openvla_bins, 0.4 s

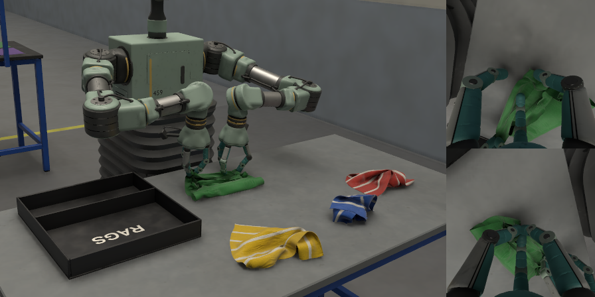R -97 67 1567, -12 89 44, 41 -36 84, 0, tips 0 -6 146, 4 3 147, -8 6 146. L 19 61 1693, -14 91 40, 98 9 15, 50, tips 0 33 147, 29 -16 147, -29 -17 147. Base. Camera 655, 4 -94 -34

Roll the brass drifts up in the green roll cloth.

128 128 128 128 128 128 59 128 128 128 128 128 128 128 128 128 128 132 129 128 128 128 83 128 125 128 124 129 128 130 129 128 128 128 128
